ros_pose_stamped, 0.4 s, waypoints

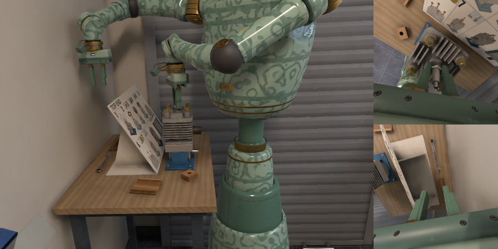R 419 -403 321, 0 0 -100, 74 -68 0, 30. L 228 -168 233, 0 0 -100, -38 -93 0, 20. Base. Camera 873 638 485, -62 -72 -31, -75 66 -4
right_pose: {position: {x: 0.4192, y: -0.4031, z: 0.3213}, orientation: {x: -0.915, y: -0.402, z: 0.001, w: 0.000}}
right_gripper: {position: 0.0295}
left_pose: {position: {x: 0.2279, y: -0.1680, z: 0.2331}, orientation: {x: 0.981, y: -0.193, z: 0.000, w: 0.001}}
left_gripper: {position: 0.0199}
base: {forward: 0.0000, left: 0.0000, turn_left: 0.000}

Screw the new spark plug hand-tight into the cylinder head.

right_pose: {position: {x: 0.4192, y: -0.4029, z: 0.3210}, orientation: {x: -0.915, y: -0.404, z: 0.002, w: -0.001}}
left_pose: {position: {x: 0.2296, y: -0.1683, z: 0.2329}, orientation: {x: 0.800, y: -0.600, z: 0.002, w: 0.000}}
left_gripper: {position: 0.0159}
base: {forward: 0.0003, left: -0.0003, turn_left: 0.001}
